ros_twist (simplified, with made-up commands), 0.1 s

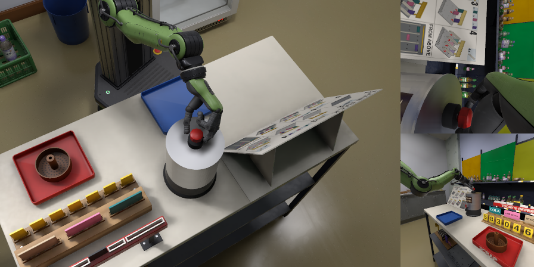R 651 -453 1113, 22 -73 -64, 96 28 0, 23, tips 15 21 124, 15 73 125, 7 44 73, -10 40 65. Base. Camera 918 -890 2058, -24 41 -88, 76 64 9

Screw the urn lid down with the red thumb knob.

twist: {linear: {x: 0.000, y: 0.000, z: 0.000}, angular: {x: 0.00, y: 0.00, z: 0.00}}
gripper: {position: 0.021}
thumb: {thumb_x: 0.000, thumb_y: 0.010, thumb_z: 0.000}
index: {index_x: 0.000, index_y: -0.020, index_z: 0.000}
middle: {middle_x: 0.000, middle_y: 0.000, middle_z: 0.000}
ring: {ring_x: 0.000, ring_y: 0.000, ring_z: 0.000}
cmd_vel: {linear: {x: 0.000, y: 0.000}, angular: {z: 0.00}}
